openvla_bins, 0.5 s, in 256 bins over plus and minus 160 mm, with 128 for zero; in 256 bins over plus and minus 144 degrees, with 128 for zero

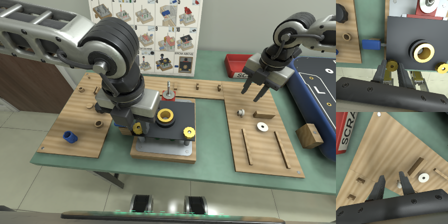R 281 -61 500, 0 57 82, 66 62 -44, 36. L -74 36 369, 0 58 82, 97 21 -15, 29. Base. Head 2 55. Camera 430, 0 -57 -82

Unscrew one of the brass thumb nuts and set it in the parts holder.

128 128 128 128 128 128 84 128 128 128 128 97 84 2 128 128 128 128 128
